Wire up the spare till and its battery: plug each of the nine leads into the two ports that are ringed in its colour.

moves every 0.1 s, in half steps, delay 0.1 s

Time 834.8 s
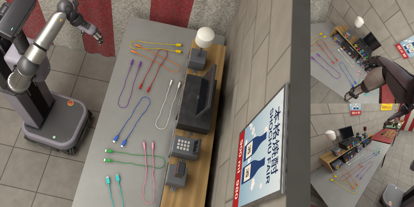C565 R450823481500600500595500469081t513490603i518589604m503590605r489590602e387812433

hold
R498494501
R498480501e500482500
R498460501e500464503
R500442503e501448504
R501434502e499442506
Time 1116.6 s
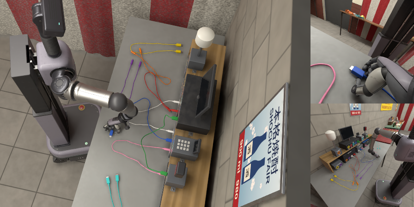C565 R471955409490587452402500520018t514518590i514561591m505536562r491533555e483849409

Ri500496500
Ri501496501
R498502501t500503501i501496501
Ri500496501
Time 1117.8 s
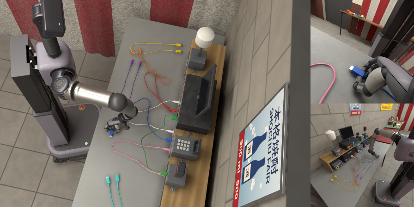C565 R471955409490588453402500520006t515525590i515551591m505536560r491534554e483849409

Rt500509497m500500497r500500498
Ri501491496m500500497r500500498
Rr500500498
Rt500509496m500500497r500500498
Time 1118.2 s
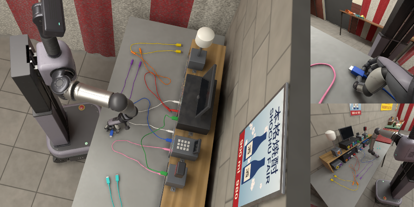C565 R471955409490587453402500520006t515525590i515551591m505536557r491534551e483849409

hold
Rm500500498r500501498
hold
R498498501t500512495i502488494m500501499r500501498
R498482501t502520489i504481488r500501499
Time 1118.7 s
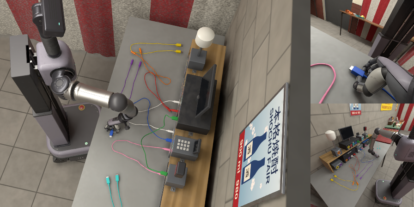C565 R471955409490587453402500520006t515525590i515551591m505536554r491535549e483849409

R501460502t503526484i506477482r500501499e492462496
R508436504500494500500t503525484i506478482m500501499r500501499e490442503
R520420510500484500500t502522487i505480486m500501498r500501498e487432509
R544408520500460500500t501517490i504483489
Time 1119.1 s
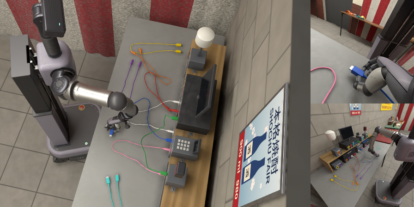C565 R471949409491588453402500519006t516526591i515551592m505538553r491536548e482845409

R573402529502436499500t500515492i503485491
R593398536503418500500t500513493i503486492
R605396539503408500500
R611394540501404502500
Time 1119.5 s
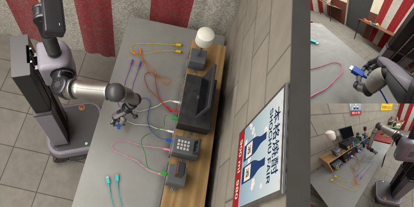C565 R483935413507588454401500486006t516526591i515551592m505538552r491536546e481833414

R614394541501402502500
R615394540501402502500t500515492i503485491m500500501r500500501
R614392541500402500500
R615392540500402500500t501518490i504483489
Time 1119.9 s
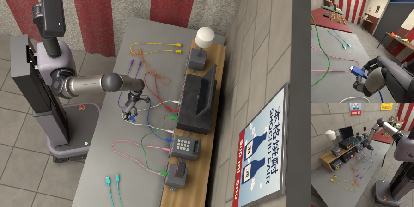C565 R504917420530589467426500433006t515526591i516551592m505538553r491536547e475820422

R615396540501404502500t501517491
R619406534501414502500
R622422528500428503500t501515493i503485491m500500499
R617448518498450501500t502517490i504482488
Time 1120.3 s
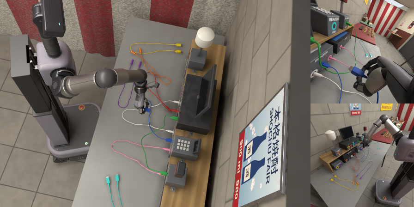C565 R521903425540590483460500408006t515526591i515551592m505538553r491536547e471814422

R613472512500470500500t502520488i504480486
R599490507499484498500t502522486i504478484
R582498504t503525484i505477482m500500501
R554500503t503527482i505475479
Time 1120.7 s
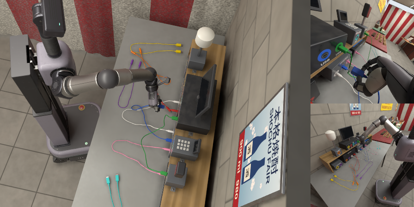C565 R540899426542590490477500403006t515526591i516551592m505538552r491536547e474817423

R528500502t504527481
Rt503525482i505476480
Rt502521486i504479484m500500499r500500499
Rt501517490i503482488m500500498r500501498
